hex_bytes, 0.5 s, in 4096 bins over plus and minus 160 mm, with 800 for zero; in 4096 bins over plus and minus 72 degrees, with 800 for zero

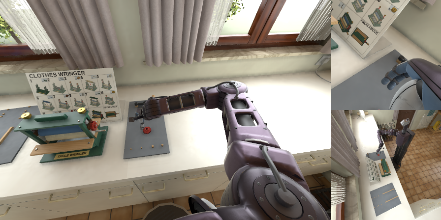R -128 474 367, -21 97 -10, -40 0 92, 50, tips 13 8 104, 20 71 105, 5 71 105, -8 34 55, -18 32 50. Base. Head -28 46. Camera 564, 0 72 69, 100 0 0

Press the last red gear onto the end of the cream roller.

6AC7CB96A8016E97A3600800800800800800800800800800800800800800800800800800800800800
